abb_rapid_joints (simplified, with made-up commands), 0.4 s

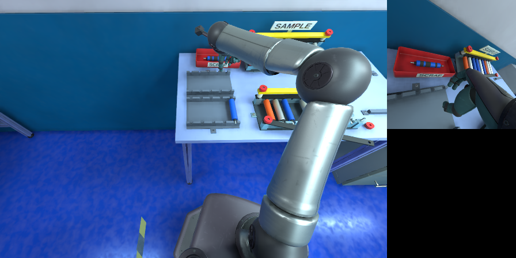R joints -9 43 39 71 -68 60 84, 660 268 79, 8 3 -100, 94 -32 7, 38, tips 15 19 124, 23 71 125, 6 72 125, -10 40 66, -21 39 60. Torso joints 508. Base. Camera 7 178 573, 50 18 -85, 34 -94 0
MoveAbsJ [-8.8,43.3,38.7,71.0,-68.4,59.6,83.6], v10, fine, tool0;
g_MoveTo 37.8;
Set_thumb [15.2,18.6,124.2];
Set_index [23.5,71.5,125.0];
Set_middle [5.8,71.5,124.7];
Set_ring [-9.8,40.2,65.9];
Set_little [-21.1,39.3,59.6];
Set_torso [508.1];
Set_base [0.0,0.0,0.0];

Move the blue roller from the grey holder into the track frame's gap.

MoveAbsJ [-10.1,36.1,37.0,80.2,-62.5,71.9,102.3], v200, fine, tool0;
g_MoveTo 34.3;
Set_thumb [15.4,21.1,124.8];
Set_index [23.5,72.5,125.5];
Set_middle [5.8,72.5,125.4];
Set_ring [-9.8,40.2,66.4];
Set_little [-21.1,38.3,59.6];
Set_base [-0.1,0.1,0.0];
